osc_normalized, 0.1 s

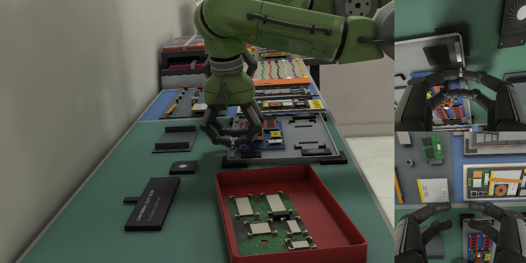R 481 -153 75, 0 0 -100, -100 1 0, 28, tips 19 -22 131, 18 22 131, -18 22 131, -18 -22 130. L 465 125 18, -3 -18 -98, 98 -17 0, 5, tips 18 11 130, 18 -10 131, -18 -6 129, -18 7 129. Base. Camera 419 1044 324, 12 -95 -29, -99 -10 -8

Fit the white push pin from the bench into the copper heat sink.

[0.000, 0.000, 0.000, 0.000, 0.000, 0.000, 0.57, 0.000, 0.000, 0.000, 0.000, 0.000, 0.000, 0.000, 0.000, 0.000, 0.000, 0.000, 0.000, -0.001, -0.001, 0.024, 0.000, 0.000, 0.000, 1.00, 0.000, 0.000, 0.000, 0.000, 0.000, 0.000, 0.000, 0.000, 0.000, 0.000, 0.000, 0.000, 0.000, 0.000, 0.000]
